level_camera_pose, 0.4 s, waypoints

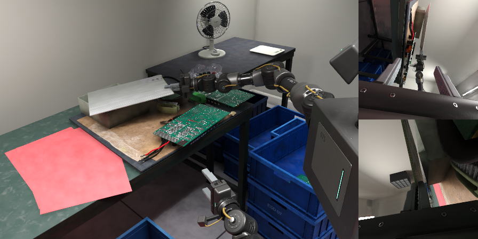R -98 635 1477, -99 9 6, 9 100 0, 3. L 47 706 843, -40 0 92, 0 -100 0, 70. Camera 772, -3 48 88, 100 6 0
R476659619401509506509600500003 L512677461460500592500400500070

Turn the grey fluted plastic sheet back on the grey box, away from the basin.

R464659600413508549507600496001 L512676461
